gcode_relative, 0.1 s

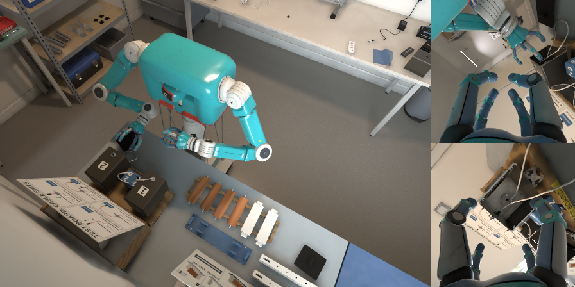R 378 -153 165, 97 -3 -26, 3 100 -1, 113, tips 0 -63 124, 64 0 124, 0 63 124, -62 0 124. L 289 51 285, 15 -99 -7, -18 4 -98, 29, tips 0 21 123, 22 0 123, 0 -21 123, -22 0 123. Base. Camera 773 596 1337, -46 -26 -85, -51 86 2

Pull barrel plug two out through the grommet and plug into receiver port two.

T1 G91 G1 X3.2 Y5.7 Z4.5 A0.1 B3.8 C-0.1 S97.3
T1 M100 (thumb) 0.0 2.1 0.0
T1 M100 (index) -4.2 0.0 0.0
T1 M100 (middle) 0.0 -4.8 0.1
T1 M100 (ring) 4.6 0.0 0.4
T2 G91 G1 X0.0 Y0.0 Z0.0 A0.0 B0.0 C0.0 S29.6
